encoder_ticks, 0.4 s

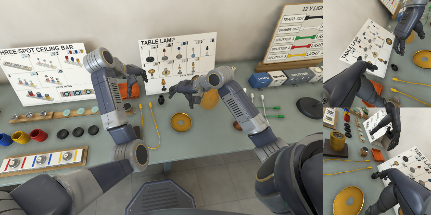R joints 56 41 -70 98 55 -75 -22, 487 -159 133, 0 0 -100, 68 74 0, 96, tips 15 -10 124, 24 103 125, 6 105 125, -10 40 67, -21 39 61. L joints -40 46 43 86 -5 -94 -45, 552 35 193, 0 0 -100, -73 69 0, 96, tips 15 11 123, 23 -103 125, 6 -106 125, -10 -40 66, -22 -39 60. Torso joints 620. Base. Camera 103 -12 688, 54 -8 -84, -14 -99 0
2687,2513,1247,3168,2673,1197,1793,96,15,-10,124,24,103,125,6,105,125,-10,40,67,-21,39,61,1594,2573,2532,3029,1994,973,1534,96,15,11,123,23,-103,125,6,-106,125,-10,-40,66,-22,-39,60,620,0,0,2048

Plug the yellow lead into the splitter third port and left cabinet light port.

2510,2598,1291,3010,2788,1227,1660,69,15,6,124,24,88,125,6,88,125,-10,40,66,-21,39,60,1722,2597,2523,2977,2089,861,1324,67,15,-7,125,24,-87,126,6,-85,125,-10,-40,67,-21,-39,60,620,0,0,2048
